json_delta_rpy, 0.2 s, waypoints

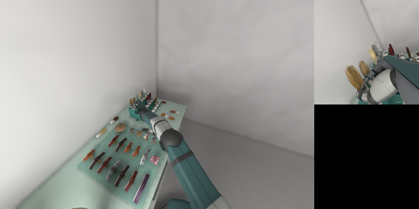R 576 723 141, -2 93 -36, 100 2 0, 10, tips 15 29 124, 16 64 125, 7 44 66. Base. Head 26 39. Camera 17 210 731, 70 34 -63, 43 -90 0

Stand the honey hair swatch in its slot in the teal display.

{"arm": {"position": {"x": 0.1, "y": 0.1, "z": -8.8}, "rotation": {"roll": 0.0, "pitch": 0.0, "yaw": -0.2}, "grip": 0.00, "thumb": {"thumb_x": 1.0, "thumb_y": 4.4, "thumb_z": -1.0}, "index": {"index_x": 0.6, "index_y": -4.6, "index_z": -1.2}, "middle": {"middle_x": 0.0, "middle_y": -0.1, "middle_z": 0.5}}, "base": {"forward": 0.9, "left": 0.0, "turn_left": 0.0}}
